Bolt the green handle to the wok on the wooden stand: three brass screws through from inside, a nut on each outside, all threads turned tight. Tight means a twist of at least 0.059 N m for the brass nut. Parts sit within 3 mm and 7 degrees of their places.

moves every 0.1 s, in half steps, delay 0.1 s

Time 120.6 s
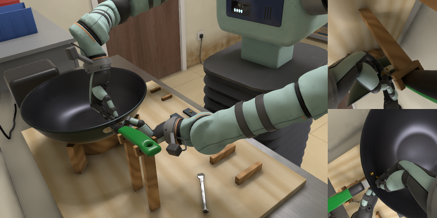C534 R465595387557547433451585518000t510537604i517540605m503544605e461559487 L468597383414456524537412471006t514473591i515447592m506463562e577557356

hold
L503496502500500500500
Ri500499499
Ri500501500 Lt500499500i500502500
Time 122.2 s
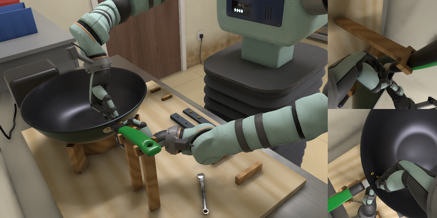C534 R465595387557547433451585518000t509537604i517538604m503544605e461559487 L468597383433436537572433516000t515470590i516454592m506463559e579578364

Rt504503500 L502498501458480536500m500500497
Rt504504499i500499499 Lt500491495
Rt504503499i500501500 L503494502498498503500
Rt504502500 Lm500500498
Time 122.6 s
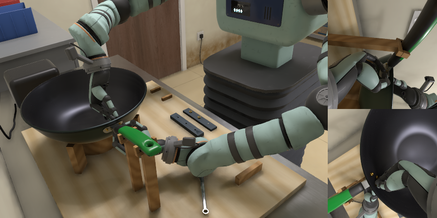C534 R465595387557547433451585518000t509537604i517538604m503544605e461559487 L468598383441433546581456539000t515470591i517454592m506463556e577583369

Lt501493496i500507496
Rt504503500 Lt501497498i500503498m500500499
Rt504502500i500502501 L502494504t500501500i500499500m500500501
Lt500501500
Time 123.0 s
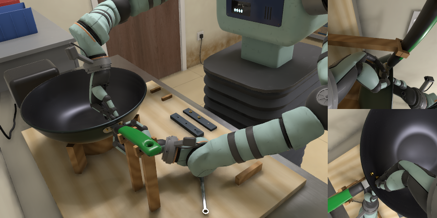C534 R465595387557547433451585518000t509537604i517538604m503544605e461559487 L468597383442433546581456539000t515470590i517454591m506463554e577583369

L503494502501500498500t500502500i500498500
L503494502521510483500t500503500i500497500
L502494504546522462500t500504500i500495501
L503496502560524451500t500502500
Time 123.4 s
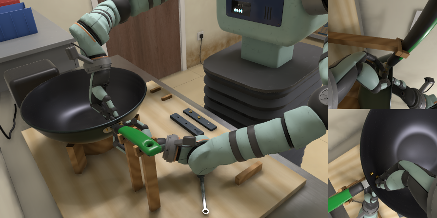C534 R465595387557547433451585518000t510537604i518541605m503544605e461559487 L468597383439433543580449533002t515472590i517453591m506463555e578582367

L504496501561524446500i500496500m500500502
L505494504558524444500i499498500m500500504
L503494502555522441500m500500505
Rt503502499 L502494501536514460500i499500500m500500505
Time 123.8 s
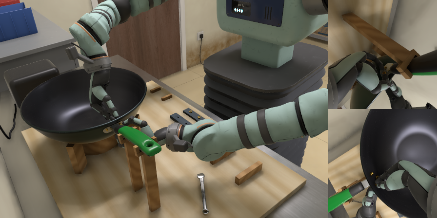C534 R465595387557547433451585518000t510537604i518541605m503544605e461559487 L468597383421445527554417488006t515474590i517448591m506463557e580567359

L503494500512506484500i499500500
Li499500500
Rt503504499i500498499m501497499 Li499500500
hold
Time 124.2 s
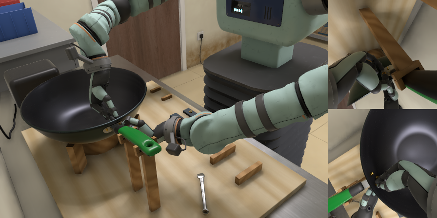C534 R465595387557547433451585518000t510537604i518541605m503544605e461559487 L468597383414456525536412470006t515474590i516447591m506463562e577556356

Rt503505499i500497499
L500498503t500496500i500504500
Li500505500
Rt503503500i499499500 L500498503
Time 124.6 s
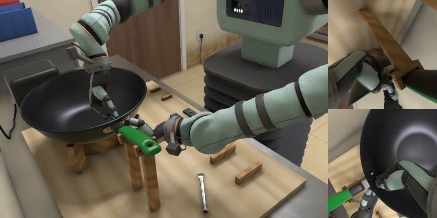C534 R465595387557547433451585518000t510538604i518540605m504544606e461559487 L468597383414456525536412471005t515473590i515448591m506463562e577556357

Rt503501500m500498499 Lt500497500i501505500
Li501505500
Lt500502500
Rt503502499 L500498503491496511500t500499499i500502499
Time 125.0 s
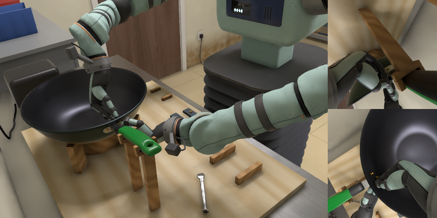C534 R465595387557547433451585518000t510537604i517540605m504544606e461559487 L468598383414456525536412471000t515470591i516453592m506463562e576557357

L500498503469488534500t500495497i500504497m500500498
Rt503503499m500497499 L500498500450482552500t501490495i501507495m500500497e516592525
Rt504506499i500496499 L501498498442478556500
Rt503505499i500499500 L500498500437474555500t501490495i502509495m500500497
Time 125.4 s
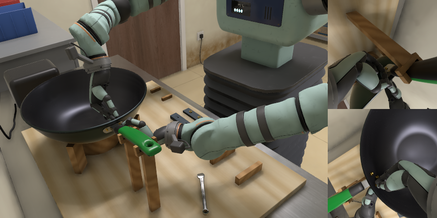C534 R465595387557547433451585518000t510537604i517540605m504544606e461559487 L468597383423443530557418492000t515471590i516454592m506463560e579569359

Rt504506499i500497499 L500498500437472555500
L500498503448476546500m500500497
Rt503501500i500501500m500498499 L500498503472486524500
Rt503505498i499496498m500496498
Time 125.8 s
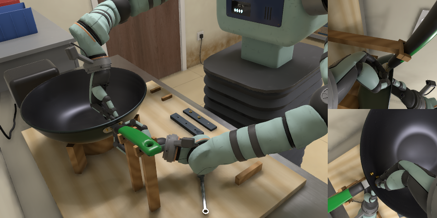C534 R465595387557547433451585518000t510538604i518540605m503544606e461559487 L468598383441433545580452535000t515471591i516454592m506463557e578583368

Rt503500500i500501500m500498499 Lm500500498
Li501508495m500500498
Lt500493497i501505497m500500498
Lt500496498i501503498
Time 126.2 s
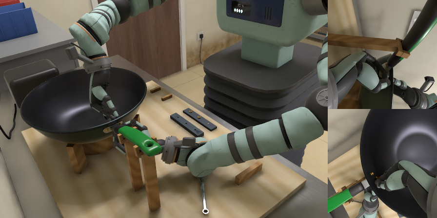C534 R465595387557547433451585518000t510537604i518539604m503544606e461559487 L468598383442433546581456538000t515471591i516454592m506463554e577584369

L503494502t500498499i500501499
Lt500501500i500499500m500500501
L503494502
L503494502501500498500t500503500i500498500
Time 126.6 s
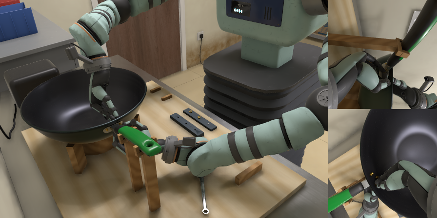C534 R465595387557547433451585518000t510537604i518539604m503544606e461559487 L468597383442433546581456538000t515471590i516454591m506463554e577584369

L502494504521510483500t500503500i499497500
L504494505546522462500t500504500i499496500
L505494504560524451500t500502500i499496501
L504494501561524446500
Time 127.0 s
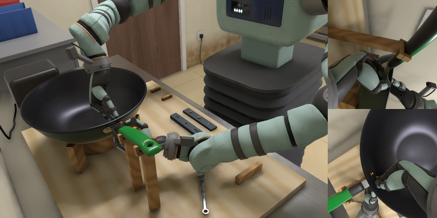C534 R465595387557547433451585518000t510537604i518539604m503544606e461559487 L468597384433435537573434517005t515474590i515450591m506463555e580577363

L503494502558524444500i500498500m500500503
L503494502554522443500t500499500m500500505
L504494501536514460500m500500505
Lm499500504
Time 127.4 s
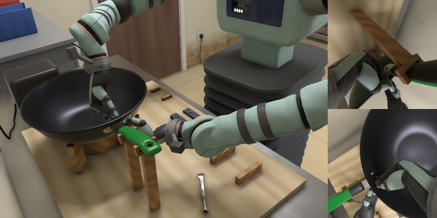C534 R465595387557547433451585518000t510537604i518539604m503544606e461559487 L468597384416451525544413477007t515475590i515448592m506463557e578562357

Lm499500503
L502496501500502500500
hold
Rm500498499
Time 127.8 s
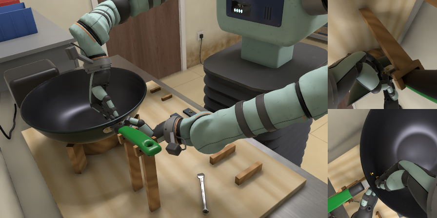C534 R465595387557547433451585518000t510537604i518539604m503544606e461559487 L468597383414456524536412470006t515474590i515448592m505463562e577557356

hold
hold
hold
L502498504t499498500i500503500
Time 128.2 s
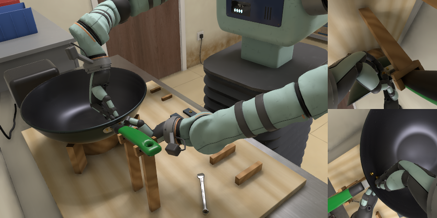C534 R465595387557547433451585518000t510537604i518539604m503544606e461559487 L468597383414456525536412470006t515474590i515448592m505463562e577556356

Rt503501500i500502501 Lt499496500i500505500
L502498501
L502498501t500497500i501505500
Rt502502499 Lt500497500i500505500
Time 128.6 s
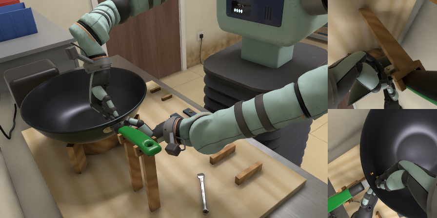C534 R465595387557547433451585518000t510537604i518541605m503544606e461559487 L468598383414456525536412470001t514471590i515451592m505463562e576557357

L500498503496498505500t500502500i500505500
Rt503502500i500499500 L500498503475490526500t500500499i500502499
Rt503505499i499495498m501497498 L500498503454482548500t501496497i501504496m500500499e520592523
Rm501497499 L500498500443478557500i501502498m500500497
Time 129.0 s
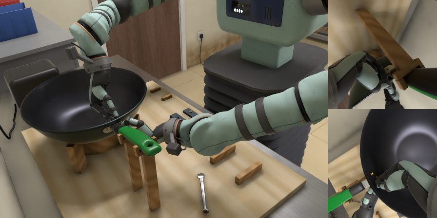C534 R465594387557547433451585518000t511537604i518541605m503544606e461559487 L468598383417451526545413479000t515472591i516455592m505463562e578563357

L500498500439476557500t501494498i501504498
L500498500437474555500m500500497
L500498500441474551500t501494498i501505498m500500497
L502496501464482530500i501506497
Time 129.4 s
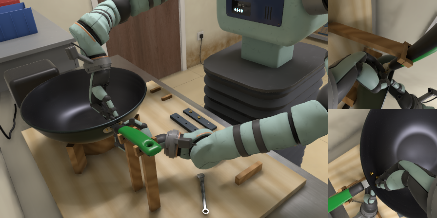C534 R465595387557547433451585518000t510537604i517540605m504543606e461559487 L468597383436434540576440524000t515470590i516454591m505463559e579580365

Rt503506498 L502496501487492510500t501493497i501507497m500500498
Rt504505499
Lt501492496i501508496m500499498
Lt500493497i500506496m500500499
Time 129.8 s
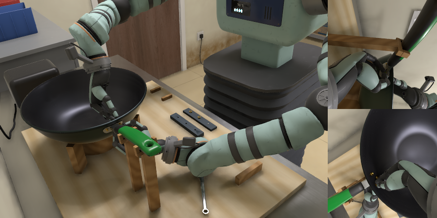C534 R465595387557547433451585518000t510537604i517540605m504543606e461559487 L468598383441434546581456539000t515470590i517454592m505463556e577584369

Rt504505498 L502494504t500498499i500502499
Rt503506498 L503492502t500501500i499499500m500501501
Lt500502500i500499500m500500501
L500494503505502496500t501503500i500497500
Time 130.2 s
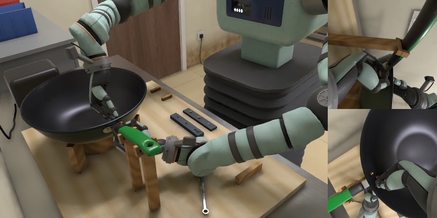C534 R465594387557547433451585518000t510537604i517540605m504542606e461559487 L468598383441433546581456539000t514470590i517454592m505463555e578584369

Rt504505499 L502494504527512478500t500503500i500497500
L502494504550522460500t500503500i500495501
Rt503505499 L505494504560526451500t500501500i500495501
Rt503502499i501500500m500498499 L505494504560524445500i499495500m500500502
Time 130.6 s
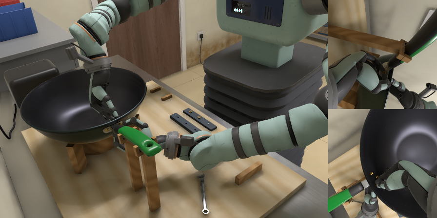C534 R465595387557547433451585518000t510537604i517540605m504543606e461559487 L468597384435435538575437521004t515473590i516451591m505463556e580580365

Ri500499500 L503496502559524442500i499498500m500500504
L504494501553522444500m500500505
Rt503503499 L503494500530512465500i499500500
L503496500510504487500
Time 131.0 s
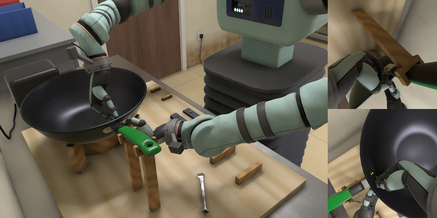C534 R465595387557547433451585518000t510537604i518541605m504543606e461559487 L468597383415454525539412473006t515474590i515447592m505463560e577558357

Lm500500501
Rt503507498i499495498m500497498 Lm500500501
Rt503503499i500499499
L500496503
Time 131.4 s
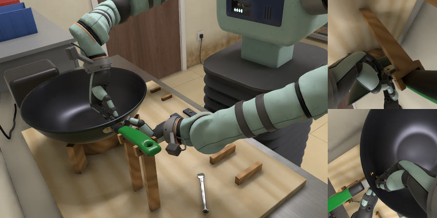C534 R465595387557547433451585518000t510537604i518541605m504543606e461559487 L468597383414456524536412470006t515474590i515447592m505463562e577557356

Rm500498499 Lt500496500i501505500
Rt503504499 L500498503
Rm500498499 Lt500496500i500505500
L503498502t500497500i500505500
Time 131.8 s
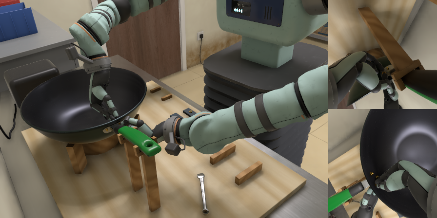C534 R465595387557547433451585518000t510536604i518539605m503543606e461559487 L468597383414456525536412470002t515471590i516450592m505463562e576557357

Lt500502500i500505500
Lt500503500i501505500
L500498503486496515500t500498498i500503498
L499498502462486539500t500495498i500502498m500500498
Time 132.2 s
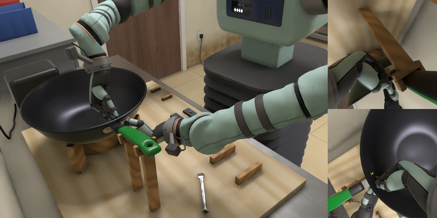C534 R465595387557547433451585518000t510536604i518539605m503543606e461559487 L468598383414455525538412472001t515472591i516455592m505463562e577560357

L500498500449480554500t500493498i500503498m500500497
Rt503507499i499496499m500497499 L501498498442476556500i501504498e505590536
L500496500437474555500t501494498m500500497
L500496500436472554500t501493497i501506497
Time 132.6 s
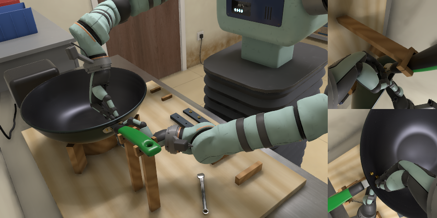C534 R465595387557547433451585518000t510537604i518539605m503543606e461559487 L468597383429439534567426506000t514471591i516454592m505463559e580575362

L502496501451478541500
Rt504506498 L502496504477490520500t501492496i501507496m500500498
hold
Lt502491495i502508495m500500497
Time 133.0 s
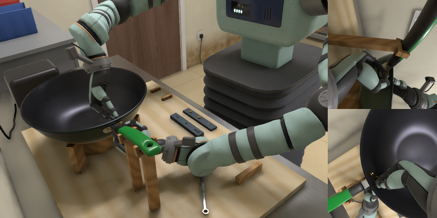C534 R465595387557547433451585518000t509538605i517540605m503543606e461559487 L468598383441434547581455538000t514470591i516454592m505463557e578584369

hold
Lt501495498i501504498m500500499
Lt500500501i498500500m500500502
L503492502t500501500i498499500m500500502
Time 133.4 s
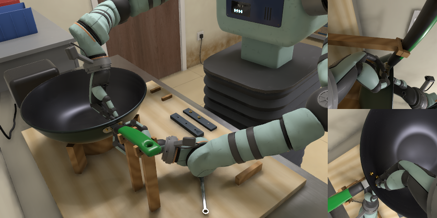C534 R465595387557547433451585518000t510538604i517540605m503543606e461559487 L468598383442433547581456538000t515470590i518454592m505463555e578585369

Rt503501500i500499500m501498499 Lt500502500i499498500
Rt504506498i500495498m501497498 L502494504516506489500t500503500i499497500
Rt503501500i501500500m501498499 L502494504540516468500t500504500i499496500
Ri500501500 L503494502556524453500i499495500
